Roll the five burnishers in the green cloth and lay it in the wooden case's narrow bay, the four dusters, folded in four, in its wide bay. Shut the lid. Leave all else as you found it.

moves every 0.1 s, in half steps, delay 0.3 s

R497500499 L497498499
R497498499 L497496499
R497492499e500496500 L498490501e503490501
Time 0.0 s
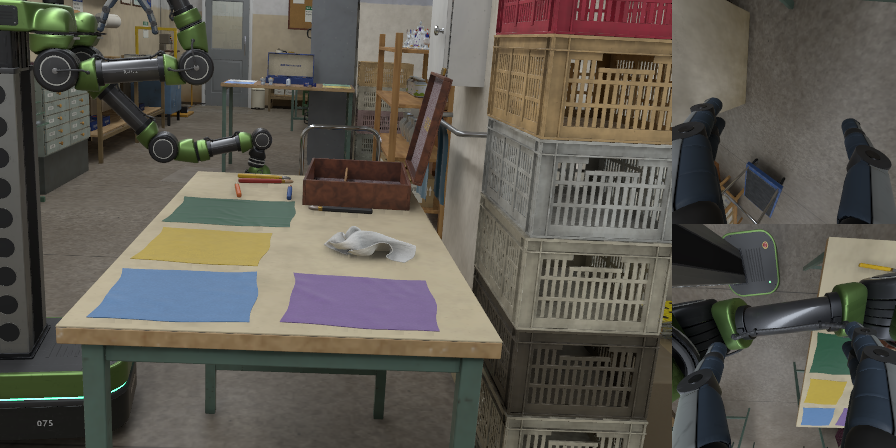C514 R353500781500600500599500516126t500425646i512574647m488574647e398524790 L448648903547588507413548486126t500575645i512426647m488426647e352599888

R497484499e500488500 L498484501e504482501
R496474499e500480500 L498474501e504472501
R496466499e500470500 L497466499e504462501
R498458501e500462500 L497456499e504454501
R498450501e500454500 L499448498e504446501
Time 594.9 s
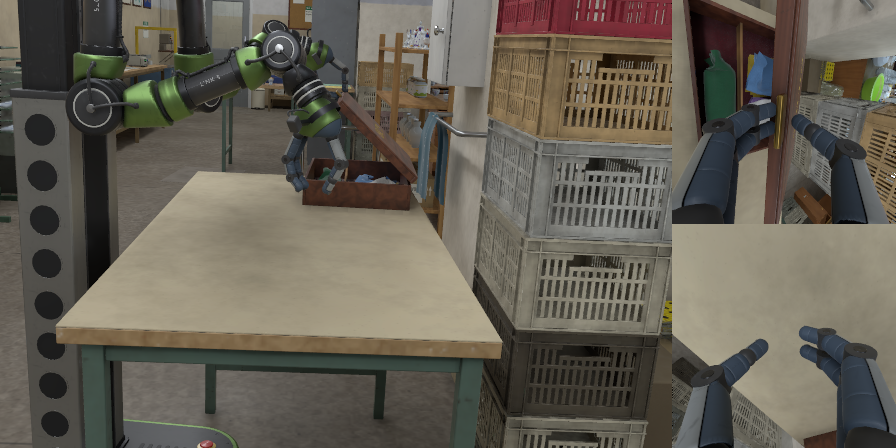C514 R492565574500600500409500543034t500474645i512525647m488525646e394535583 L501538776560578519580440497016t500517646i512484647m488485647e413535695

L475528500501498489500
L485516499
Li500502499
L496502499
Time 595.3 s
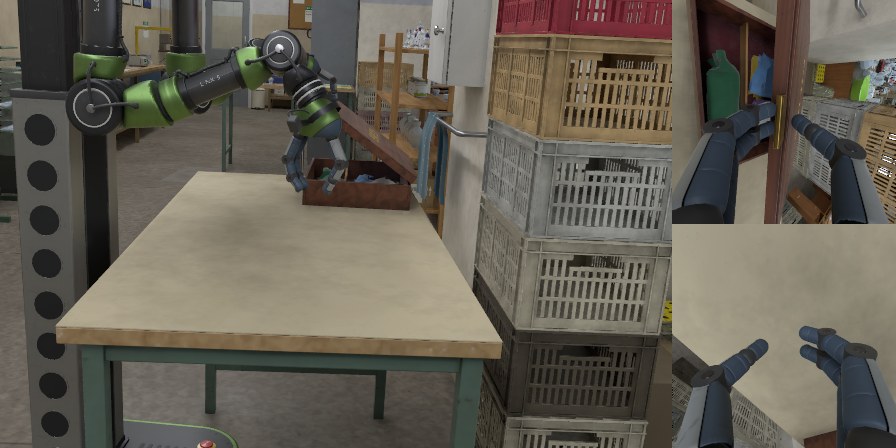C514 R492565574500600500409500543034t500474645i512525647m488525646e394535583 L495545777566572520574433497016t500517646i512484647m488485647e411535688

hold
hold
hold
hold
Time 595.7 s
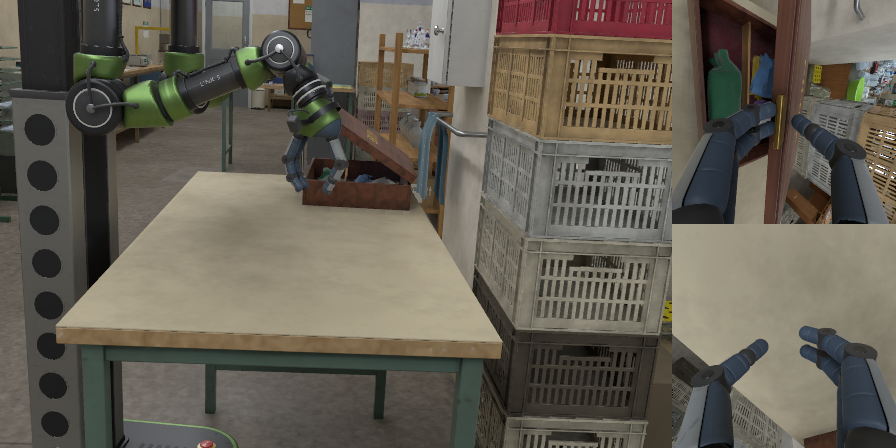C514 R492565574500600500409500543034t500474645i512525647m488525646e394535583 L494547777568571521573431497016t500517646i512484647m488485647e410535688

hold
L498498501
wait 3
L491510499501500496500
L482524498501498491500
L473538496502498487500
L468548498503496484500
L464556500502496482500
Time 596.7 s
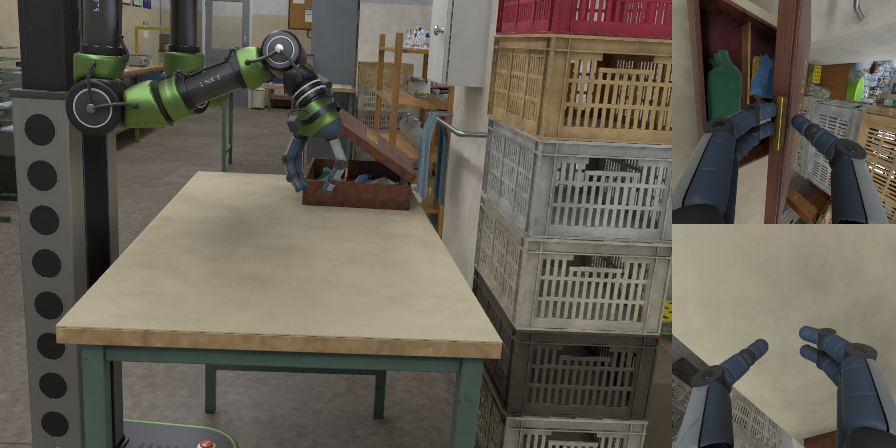C514 R492565574500600500409500543034t500474645i512525647m488525646e394535583 L493548777569570521572430497016t500517646i512485647m488485647e410535687

L462564500502496480500
L464566500502498480500
L466568499501498478500
L470570500501496478500
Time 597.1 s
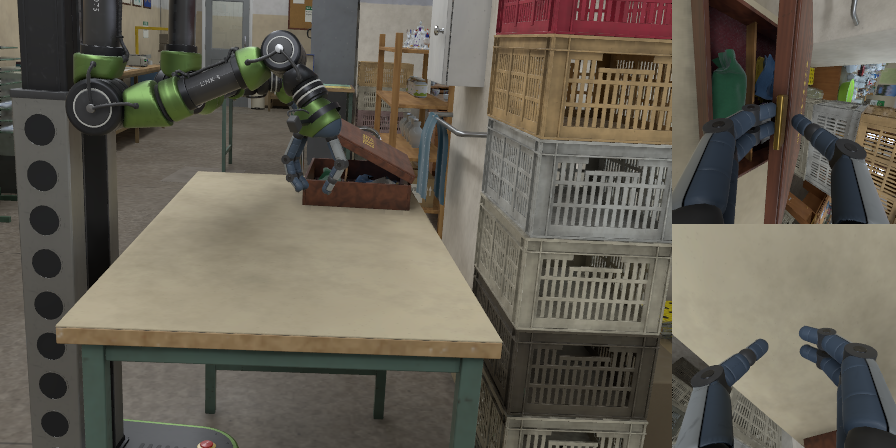C514 R492565574500600500409500542034t500474645i512525647m488525646e394535583 L488556777575563523565424498016t500517646i512485647m488485647e409534682

L472570499501496478500
L477566500502496480500
L479562501502496482500
L483556500503498484500
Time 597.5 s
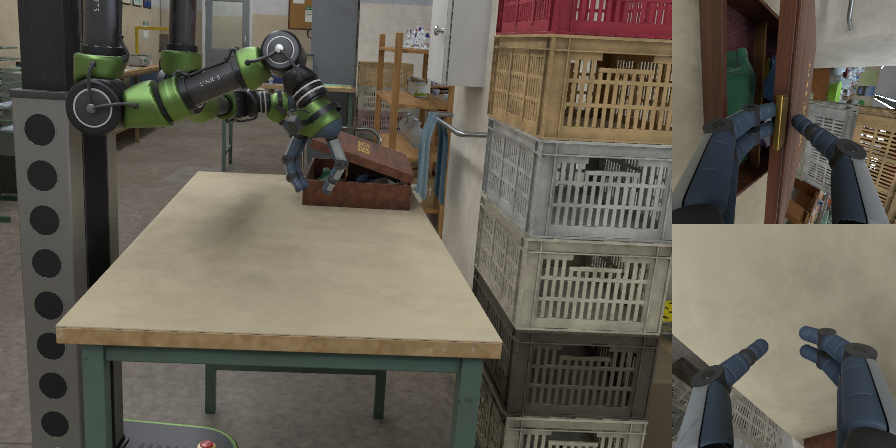C514 R492565574500600500409500543034t500474645i512525647m488525646e394535583 L483568777581553524555417498016t500517646i512484647m488485647e410534682

L485552499502498487500
L489546499502498487500
L491540499501498489500
L492532501501498489500
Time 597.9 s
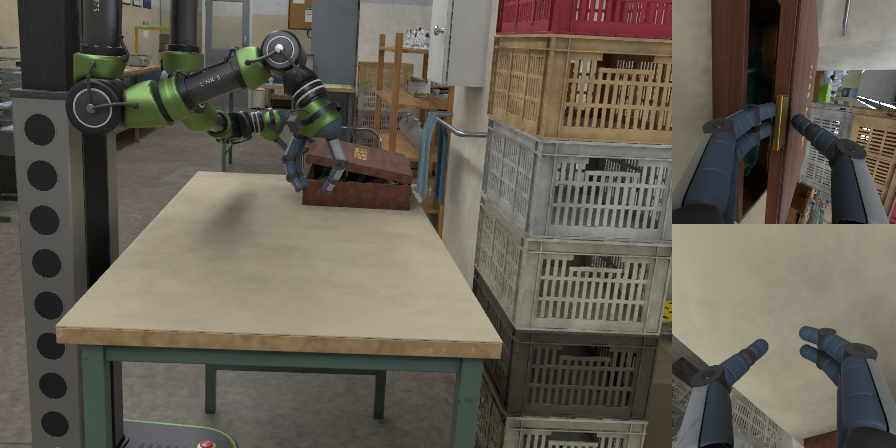C514 R492565574500600500409500543034t500474645i512525647m488525646e394535583 L481577777586545526547412498016t500517646i512484647m488485647e411535685

L494526500
hold
L497508499499500498500
L497502499
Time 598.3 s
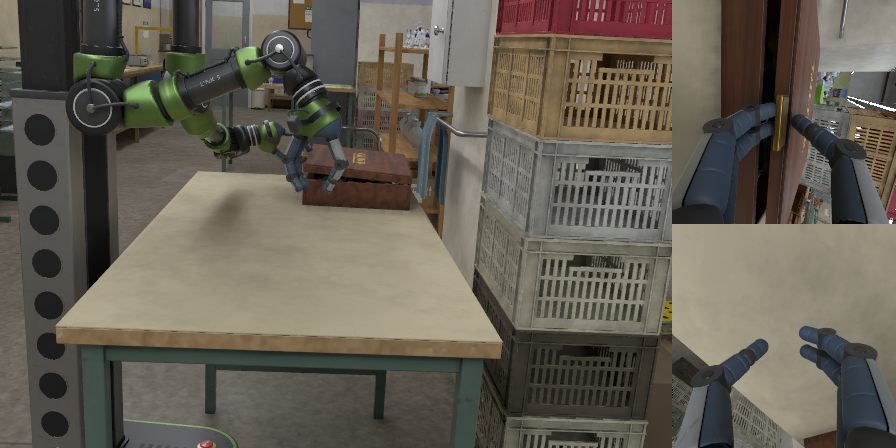C514 R492565574500600500409500543034t500474645i512525647m488525646e394535583 L480583777588540527542409498016t500517646i512484647m488485647e412535688

hold
hold
hold
L497502499
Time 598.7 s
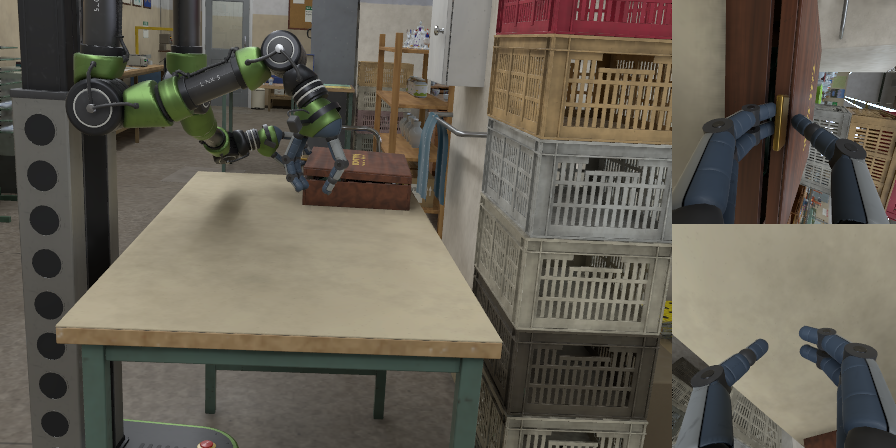C514 R492565574500600500409500543034t500474645i512525647m488525646e394535583 L480584777588539527541409498016t500517646i512484647m488485647e412535689

L497506499501500497500
L497510499501498496500
L496512499
L497510499
L497508499501500496500
L497508499
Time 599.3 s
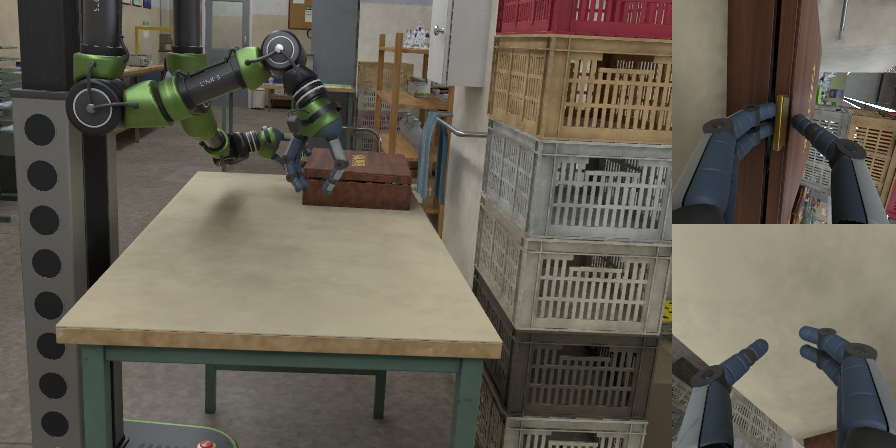C514 R492565574500600500409500543034t500474645i512525647m488525646e394535583 L480586777588538528539408498016t500517646i512484647m488485647e412535690

L497508499
L497508499499500498500
L497506499499500498500i500500501
L497506499t500499500i500499500
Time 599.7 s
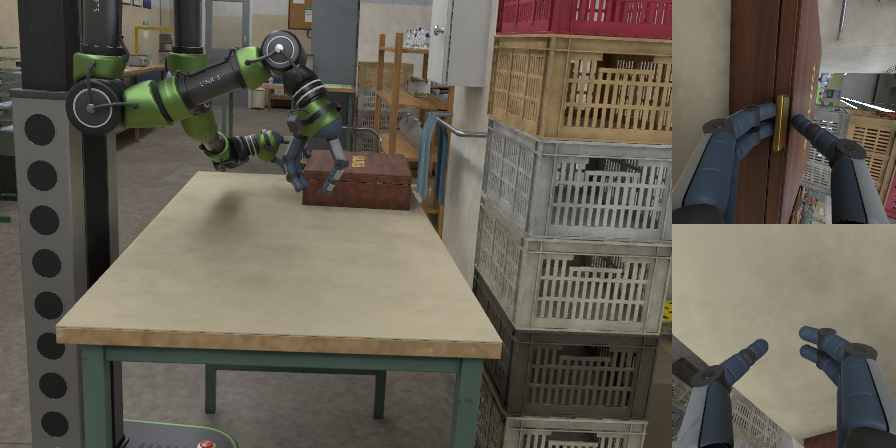C514 R492565574500600500409500543034t500474645i512525647m488525646e394535583 L480587777589536528538407498015t500517646i512485646m488485647e412535692

L497506499501500497500
L497508499
L497510499499500498500t500497499
L500510500499500498500t500496499
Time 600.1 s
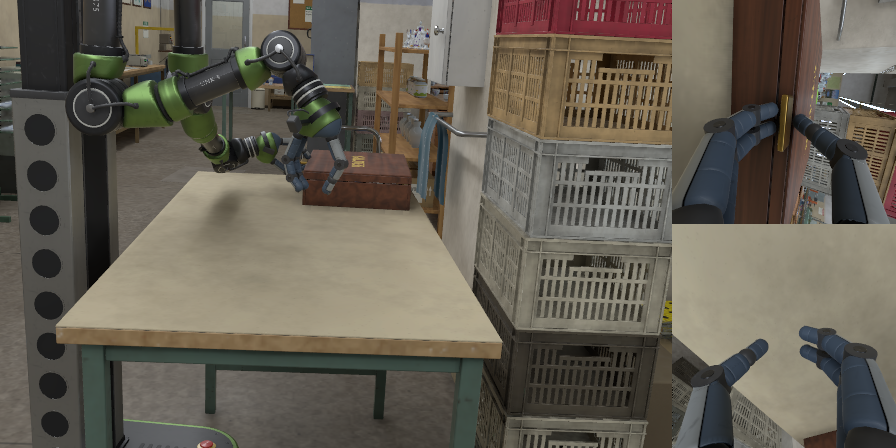C514 R492565574500600500409500543034t500474645i512525647m488525646e394535583 L479588777590535528537407498017t500519646i512485646m488485647e412535693

L500510500499500498500t500494498
L500498500t500493498
Lt500492498
Lt500492498
